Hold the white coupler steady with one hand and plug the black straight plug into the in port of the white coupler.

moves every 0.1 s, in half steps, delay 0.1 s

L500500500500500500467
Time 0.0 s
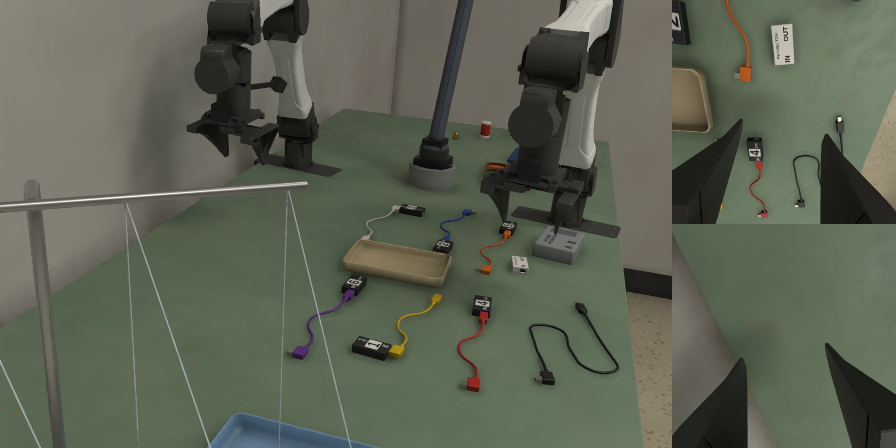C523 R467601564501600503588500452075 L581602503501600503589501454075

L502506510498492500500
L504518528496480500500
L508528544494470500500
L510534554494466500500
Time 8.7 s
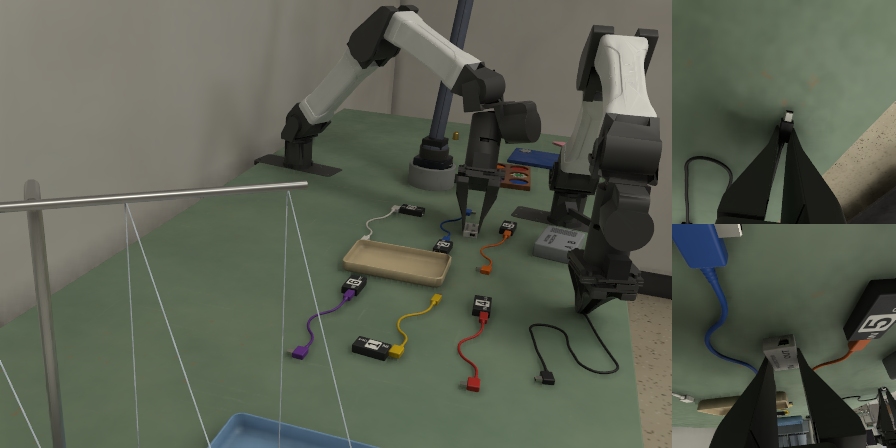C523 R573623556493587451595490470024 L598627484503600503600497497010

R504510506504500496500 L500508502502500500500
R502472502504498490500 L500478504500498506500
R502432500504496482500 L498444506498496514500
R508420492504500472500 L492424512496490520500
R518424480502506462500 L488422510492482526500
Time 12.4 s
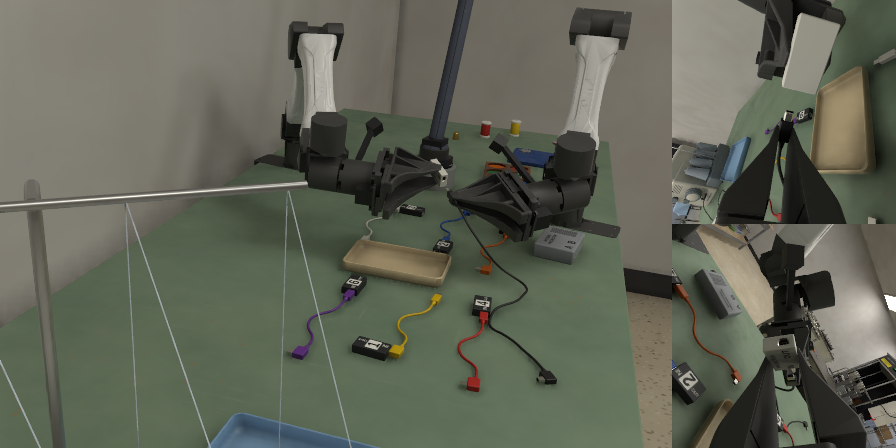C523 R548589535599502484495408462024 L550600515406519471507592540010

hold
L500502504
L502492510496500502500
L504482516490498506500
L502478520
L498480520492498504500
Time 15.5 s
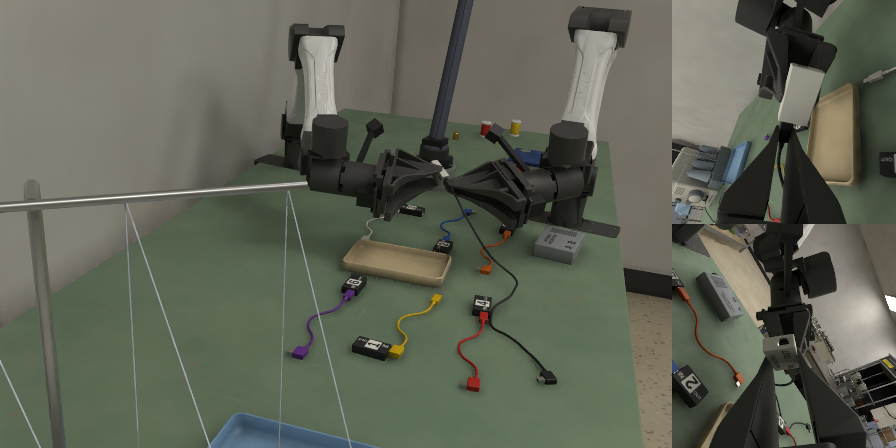C523 R548590534598502482495408460024 L550596523405518473506592539010

R441602326532604516500 L505440726490620528500
R431612312534614518500 L511436748490632530500
R421622300538622520500 L516434766490642532500
R419622298538624520500 L518432768490644534500
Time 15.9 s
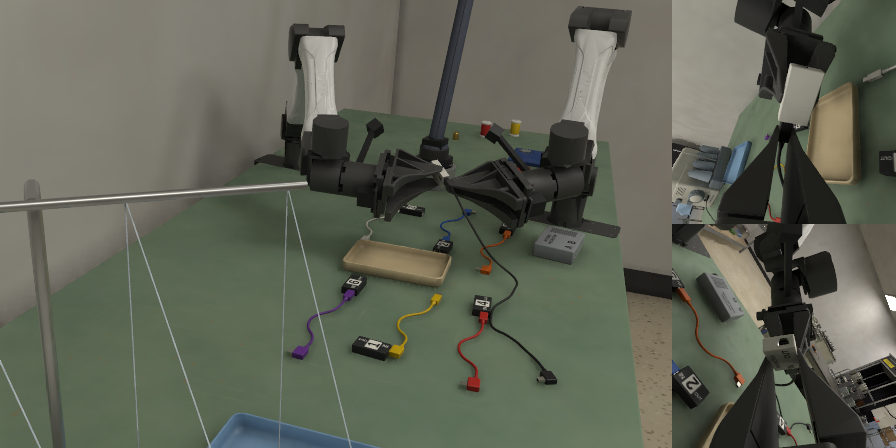C523 R548591534598503482495409459024 L550596524405517474506592538010

R421620300536622520500 L518434764490642532500
R427612312534614518500 L513438746490632530500
R437600326532604516500 L505442726492620528500
R445588340528596514500 L499446706492608526500
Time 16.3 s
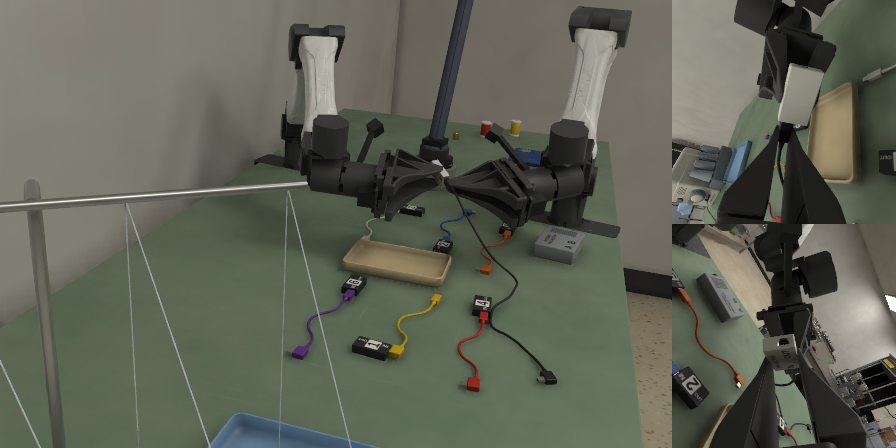C523 R548591534598502482495409460024 L550596524405518473506592538010

R455578354526586512500 L493450684494598524500
R463568370524576510500 L491454662494586522500
R469558384520566508500 L489458640496574520500
R473550400518556506500 L487464618496562518500
R477542414516548506500 L487468600496554516500
R476542418514546506500 L487470596496552516500
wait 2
R482536430514538504500 L488472582498542512500
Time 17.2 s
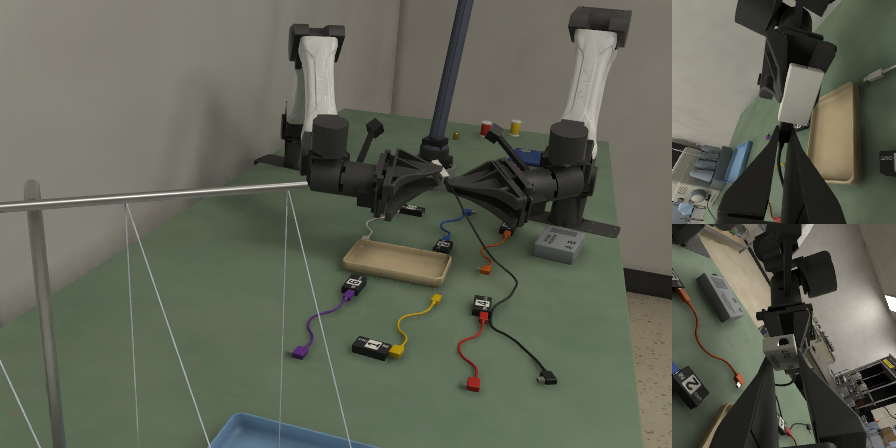C523 R548590535599502483495408460024 L550597523406518471506592538010

R486528444510530504500 L490478566498532510500
R488524460508524502500 L492482550500524508500
R490518474506516502500 L494486534500516506500
R490514486502508502500 L496490518500506504500
R492508500500500500500 L498494502500498500500
R492504512498492500500 L504496488500490498500
R494500520496488500500 L508500476500484498500
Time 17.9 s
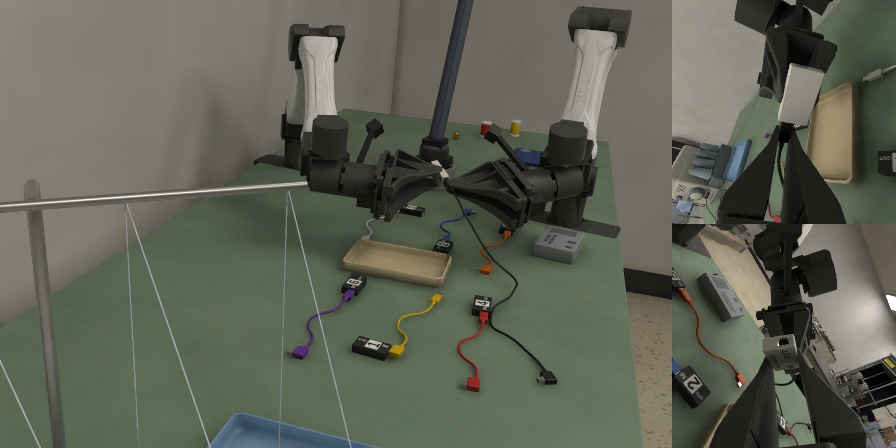C523 R548590535599501484495408460024 L550597522407519469506592539010

R494500520496488500500 L508502474500484498500
R494500520498488500500 L506500478500488500500
R494504508500494500500 L502496492498496502500
R494508496502502502500 L498490504498502504500
R494508494 L498490506498504504500
R494508494504502500500
L498490504
R494506494502502500500
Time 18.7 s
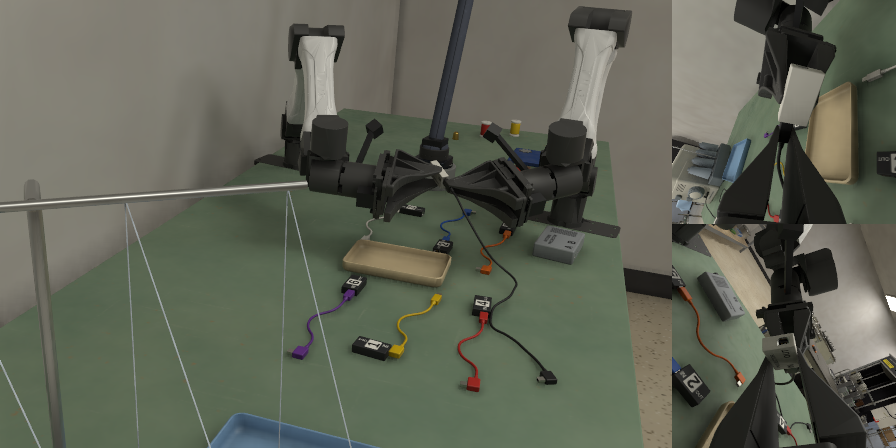C523 R548590535599502484495408460024 L550597522407520469506592539010

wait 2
L500490504498502504518
hold
L498492504
hold
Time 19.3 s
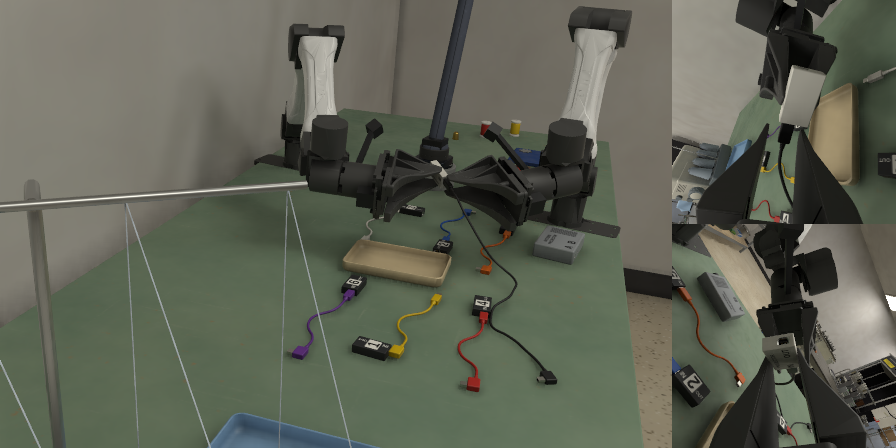C523 R548590535599501484495408460024 L550597522407519469506592539028

L504496502
L524496504500502498500
L546498508
L562496512500500498500
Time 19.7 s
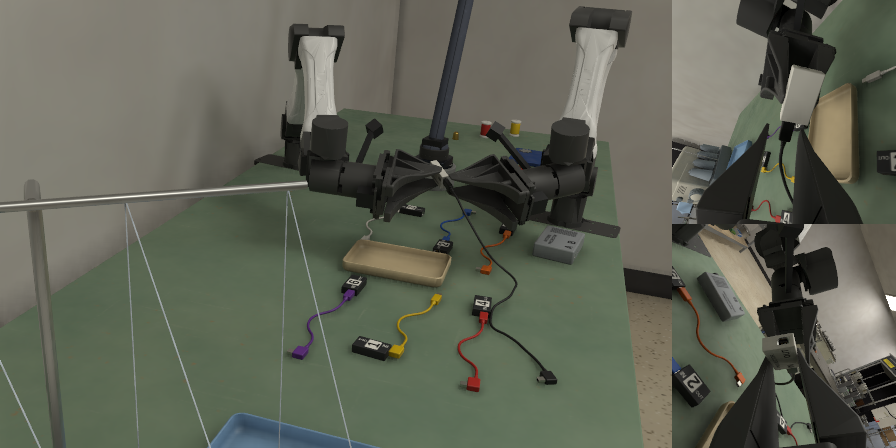C523 R548590535599501484495408460024 L552596523407519470507592539028

L560496516
L540498516
hold
hold
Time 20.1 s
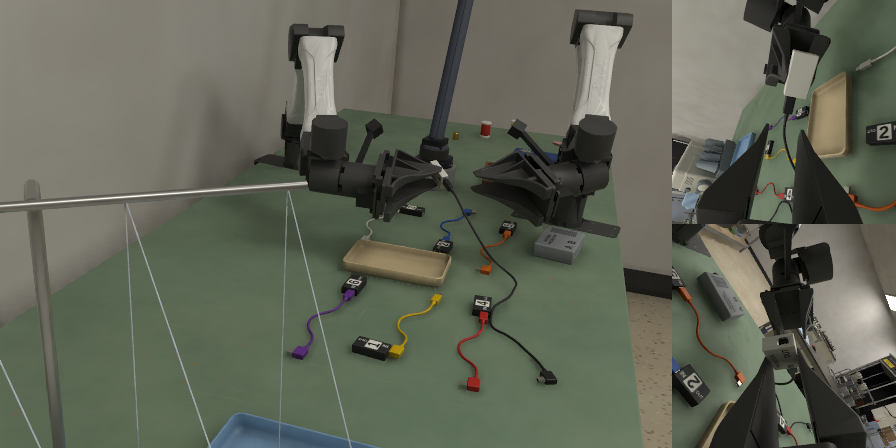C523 R548590535599501484495408460024 L561595524407519469506592538028

hold
R496506496 L508514476500502488500
L512524446496504476500
L518526424492508468500
R502506494 L526524424490512466500
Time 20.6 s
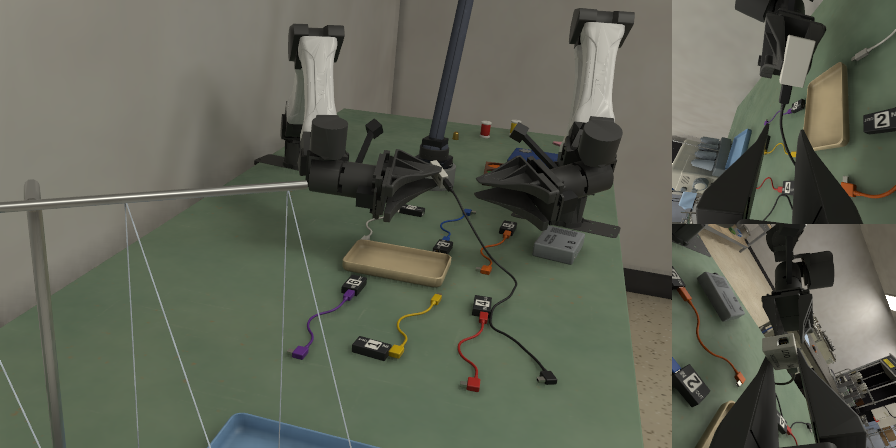C523 R548590535599501484495408461024 L562597520408526469513592538028

R524494482502508504500 L540520432492518466500
R550484466500516510500 L550512444494522466500
R578486458502524516500 L558498460498528472500
R594488465502526522500 L560484476498530478500
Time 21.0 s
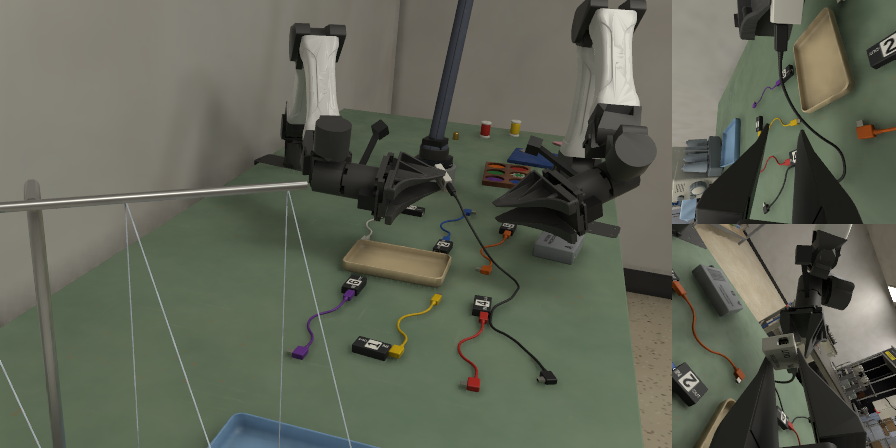C523 R552591532598505480496409459024 L569601507414545476537588530028

R594490473500526528500 L554476486500526486500
R582490478498524530500 L540476496500520492500
R570492486496520534500 L524484498
R560498494496516536500 L510492498
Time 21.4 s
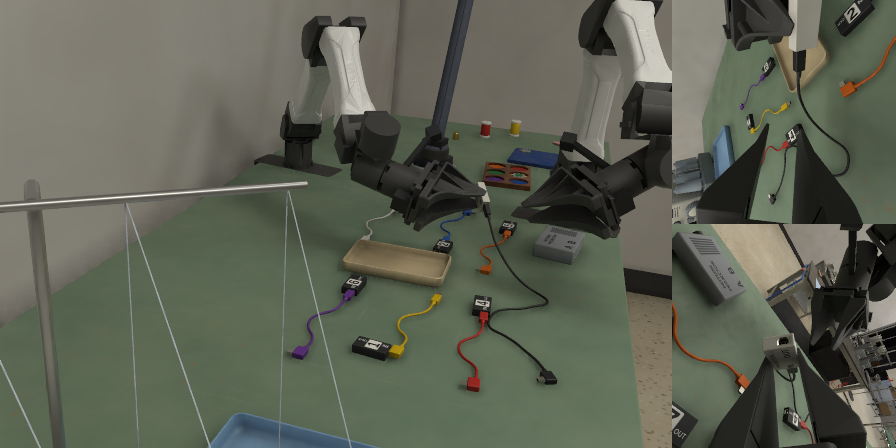C523 R568595527591524465505412453024 L578598505417554490551583523028

R552504504496514538500
R544506512496512538500
R536506522494508538500
R530502526494504538500
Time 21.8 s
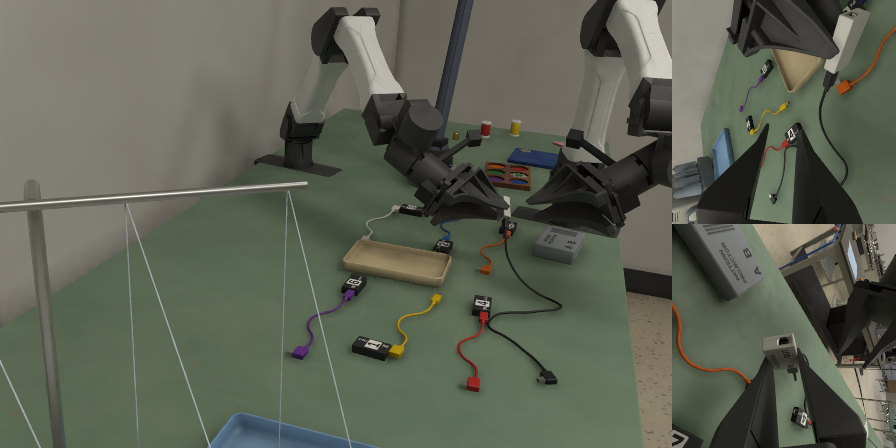C523 R578601528578546458522416450024 L579597505417555491552582522028

R524500528492502540500
R516496528492502540500
R510494530492500538500
R506494534492498538500
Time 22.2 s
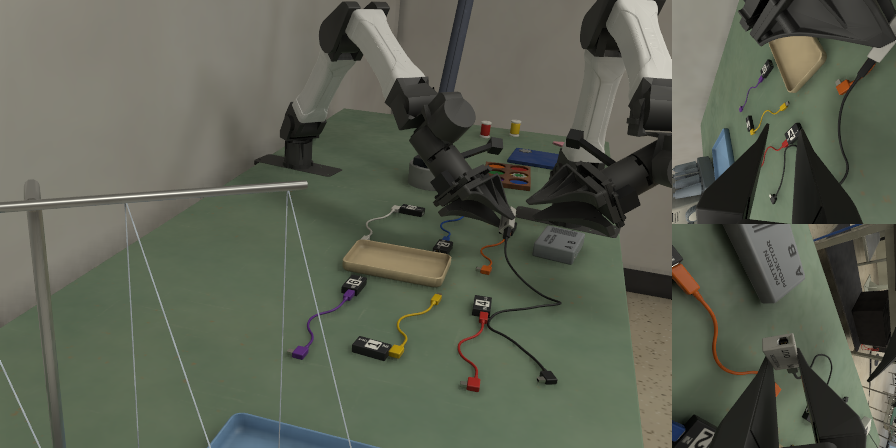C523 R581607533562565456543425449024 L579597505417555491552582522028

R502492536490496538500
R498488536490494540500
R494484536490492540500
R490482536490492538500
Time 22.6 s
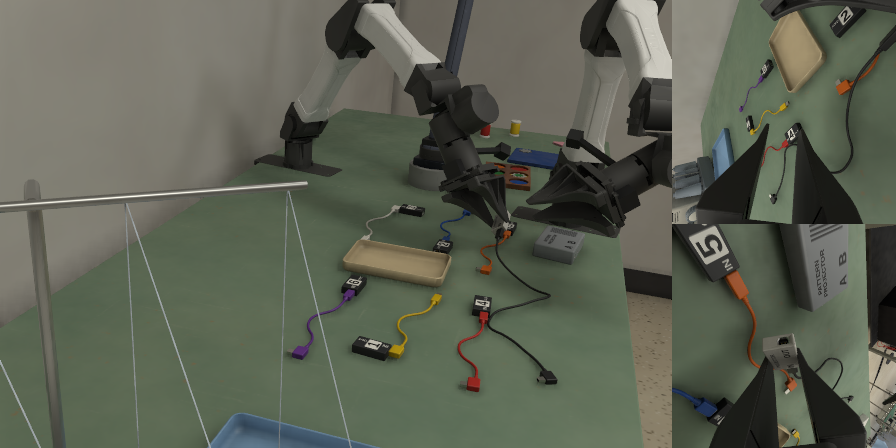C523 R581611541543579456562438452024 L579597505417555491552582522028

R486486536492492538500
R482492536494490540500
R482496534494488540500
R482506530494486540500
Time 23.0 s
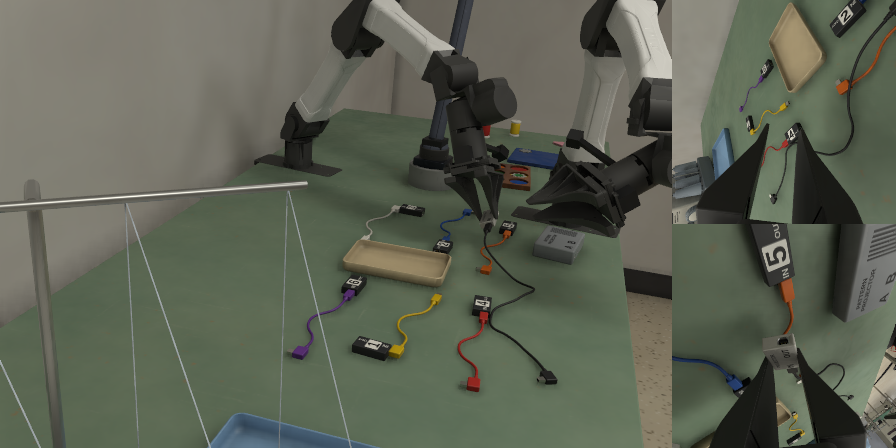C523 R578613548523587456579456456024 L579597505417555491552582522028

R482518526494486540500
R484530520496486542500
R488548512496486542500
R494560506498486538500
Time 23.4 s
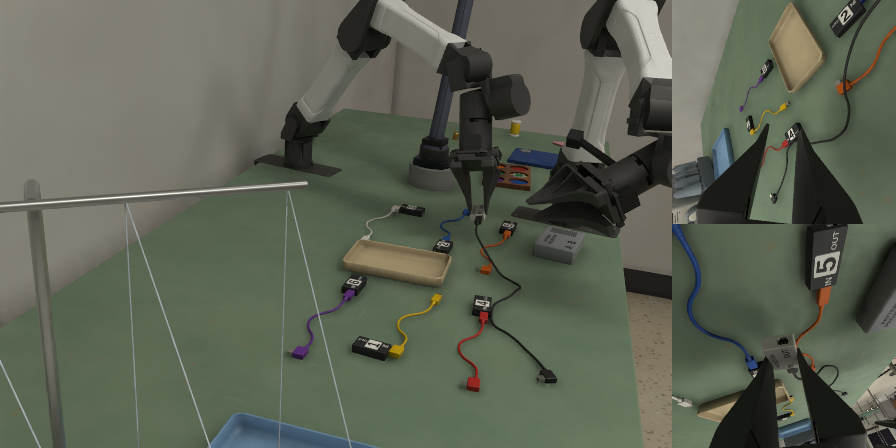C523 R574614553506588453590475465024 L579597505417555491552582522028

R494562504498490528500
R496554504498494516500
R498534502498496508500
R498526502
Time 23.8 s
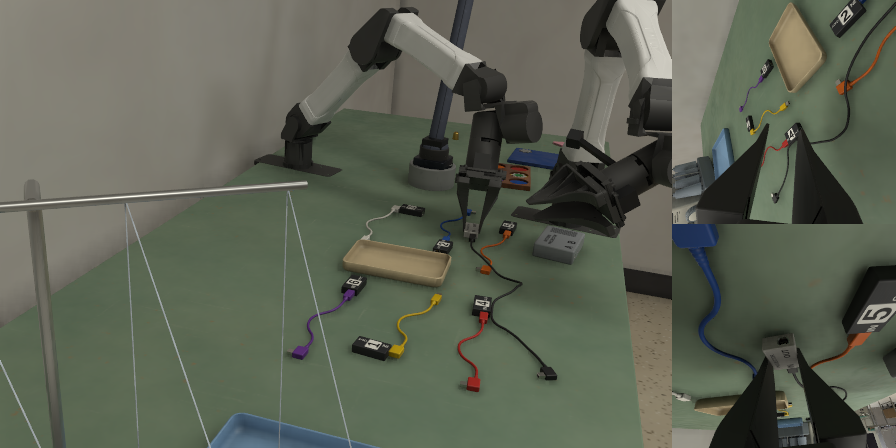C523 R573623554493587452595491470024 L579597505417555491552582522028

hold
hold
hold
R498524502502500502515
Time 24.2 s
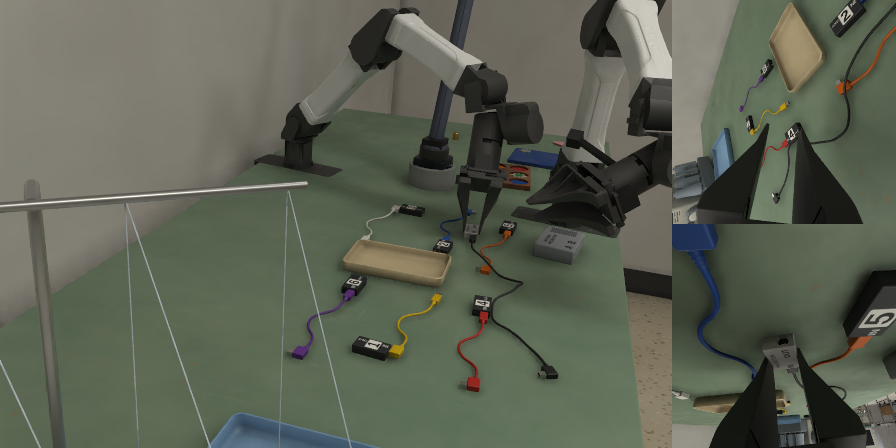C523 R573623554492587451595492471024 L579597505417555491552582522028

hold
hold
hold
R498514504
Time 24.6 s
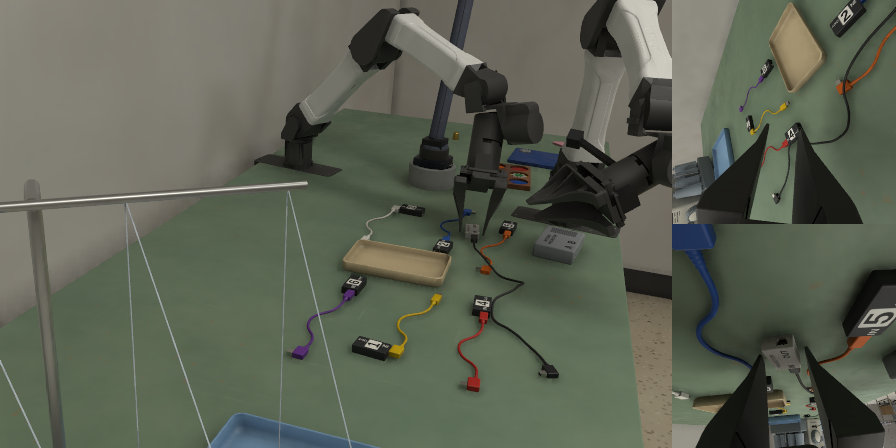C523 R573623554492586450595492471039 L579597505417555491552582522028

R500482500502498502500
R502448496502498500500
R508416496498498498500
R508404496496500496500
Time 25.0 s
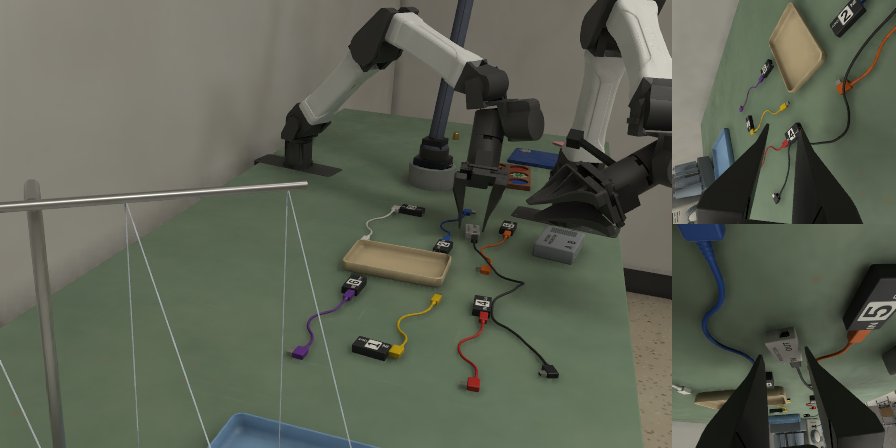C523 R572620554492587451595493471039 L579597505417555491552582522028

R498416500
R498432504
R498452504
hold
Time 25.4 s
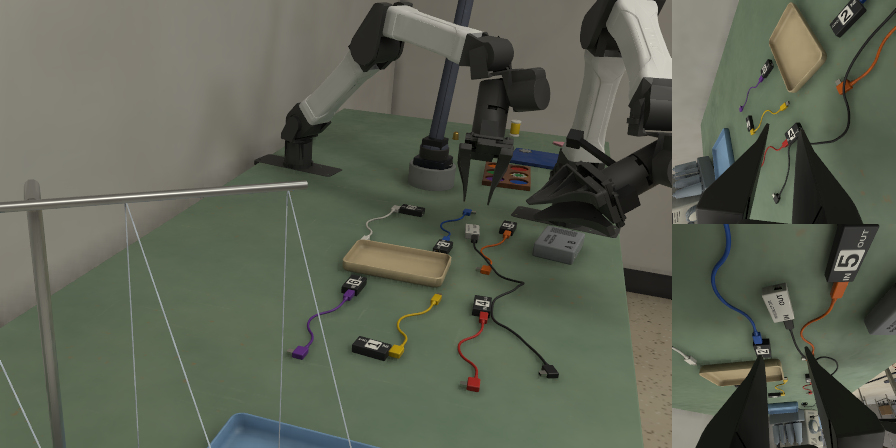C523 R573608554492587451596492471039 L579597505417555491552582522028

hold
R504478498496500496500
hold
hold
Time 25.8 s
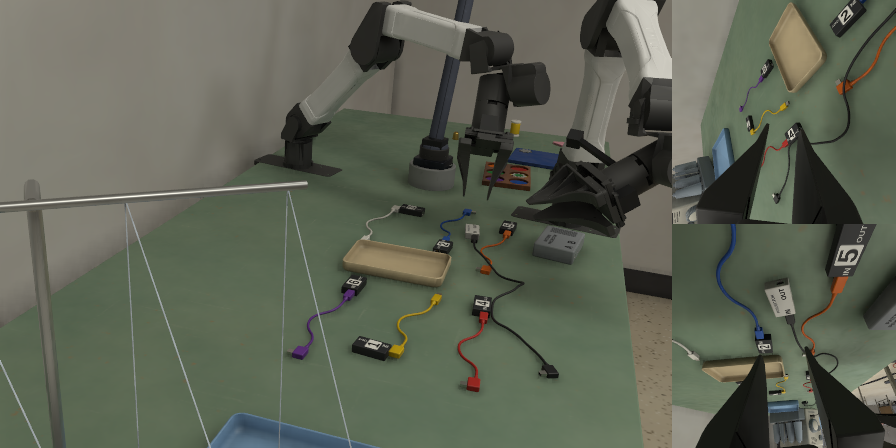C523 R572606554492587451596493471039 L579597505417555491552582522028

hold
hold
hold
hold
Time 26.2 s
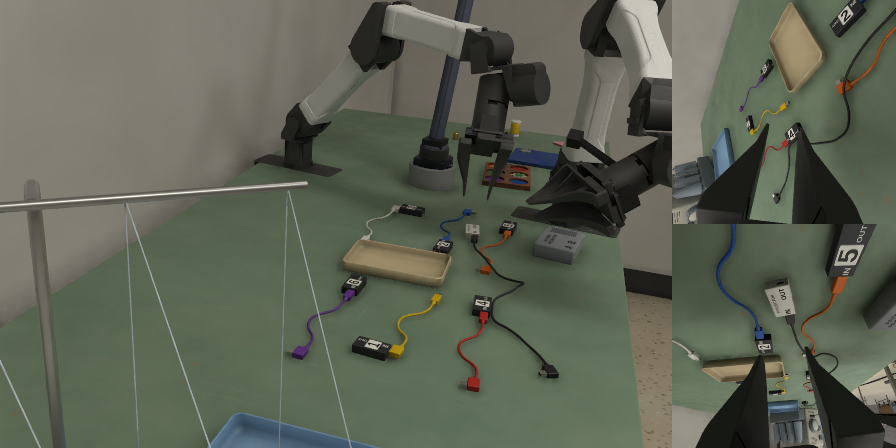C523 R572606554492587451596493471039 L579597505417555491552582522028

hold
hold
hold
hold
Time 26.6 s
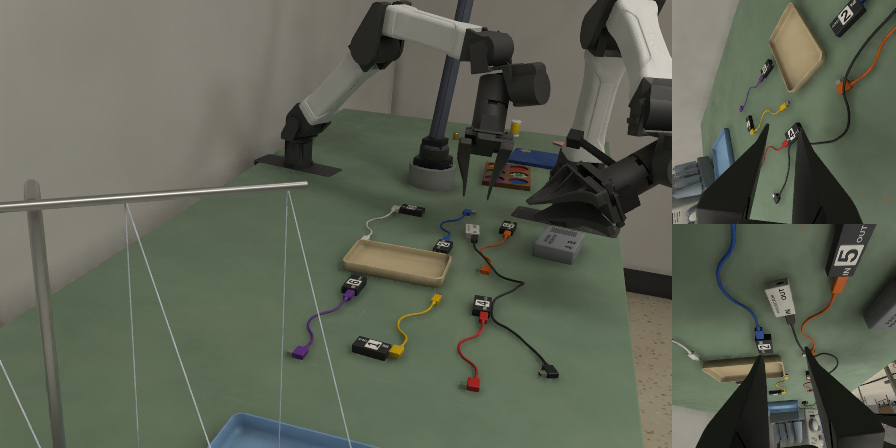C523 R572606554492587451596493471039 L579597505417555491552582522028

done
